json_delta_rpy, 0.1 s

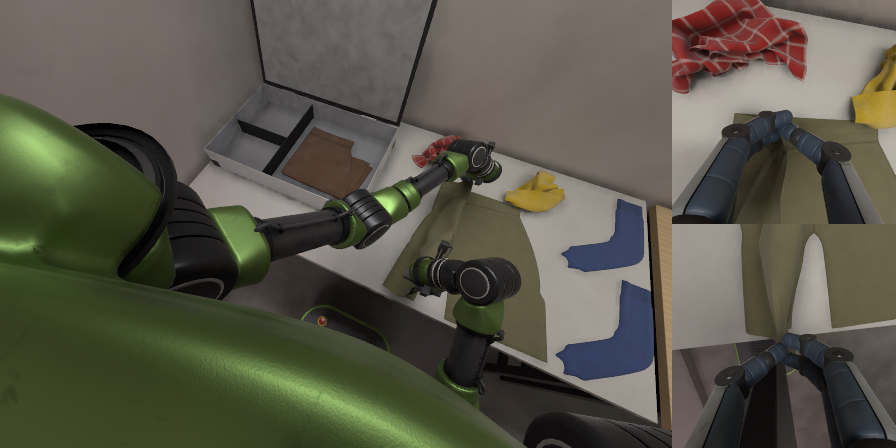R 309 -114 148, 10 -7 -99, 0 -100 7, 0, tips 0 -5 145, 12 7 147, -12 4 145. L 745 -175 96, 50 -6 -86, 0 -100 7, 0, tips 0 0 143, 12 0 145, -12 -11 145. Base. Head 26 64. Camera 89 12 798, 39 20 -90, 44 -90 -1

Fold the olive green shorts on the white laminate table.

{"right": {"position": {"x": 0.0, "y": 2.9, "z": 0.4}, "rotation": {"roll": -0.2, "pitch": 0.0, "yaw": 0.0}}, "left": {"position": {"x": 0.0, "y": 2.8, "z": 0.5}, "rotation": {"roll": -0.2, "pitch": 0.0, "yaw": 0.0}}, "base": {"forward": 0.0, "left": 0.6, "turn_left": 0.0}}
